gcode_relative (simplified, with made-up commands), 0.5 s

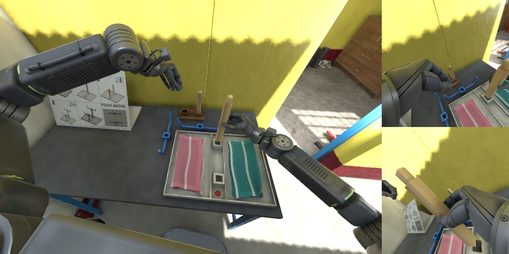R 523 -44 195, -8 99 -8, 99 9 6, 19, tips 12 22 104, 17 54 105, 3 54 105, -10 53 103, -24 51 92. L 523 131 326, 1 -43 -90, -100 -2 0, 0, tips 13 -37 105, 18 -45 106, 4 -42 105, -11 -42 102, -23 -44 92. Base. Camera 130 15 608, 63 12 -77, 19 -98 0

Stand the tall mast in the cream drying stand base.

T1 G91 G1 X1.2 Y1.9 Z-21.9 A-1.2 B0.9 C0.0 S4.3
